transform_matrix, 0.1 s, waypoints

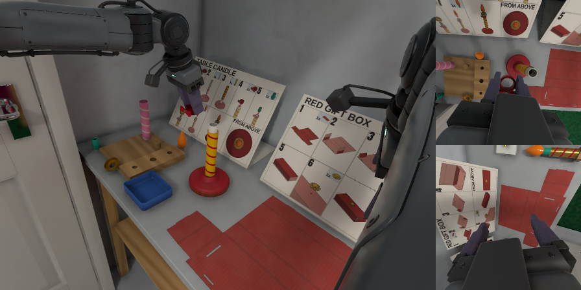R 426 -199 297, 33 4 -94, -89 -32 -33, 94. L 446 269 245, 33 -3 -94, -7 -100 0, 34. Base. Camera 33 -230 540, 61 58 -54, 72 -69 7
right matrix: 0.312 -0.890 0.332 0.426 -0.948 -0.316 0.042 -0.199 0.067 -0.328 -0.942 0.297; gripper: 0.094
left matrix: 0.940 -0.075 0.334 0.446 -0.070 -0.997 -0.027 0.269 0.335 0.002 -0.942 0.245; gripper: 0.034
base: 0.000 0.000 0.000

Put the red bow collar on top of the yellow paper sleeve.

right matrix: 0.312 -0.890 0.332 0.426 -0.948 -0.316 0.043 -0.199 0.067 -0.328 -0.942 0.297
left matrix: 0.942 -0.009 0.336 0.461 -0.009 -1.000 -0.001 0.226 0.336 -0.002 -0.942 0.255; gripper: 0.023
base: 0.000 -0.001 0.000
